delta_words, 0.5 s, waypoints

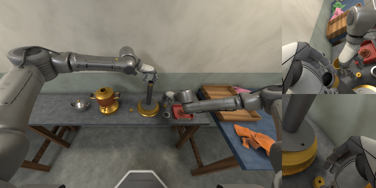R 202 628 500, -2 100 5, -39 -5 92, 33, tips 15 26 134, 25 75 136, 7 75 135, -11 75 131. L 58 417 500, 9 100 3, -94 10 -33, 29, tips 16 -33 132, 28 -76 134, 5 -79 134, -12 -85 131. Base. Head 0 46. Camera 683, 0 72 69, 100 0 0

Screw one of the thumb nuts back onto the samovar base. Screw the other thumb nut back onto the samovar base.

R right 0 open 1t499500500i500500500m500500500r500500500 L left 1 down 11 near 2 tipaway 0 close 14t505477491i497510498m500510497r500500500 B500500500
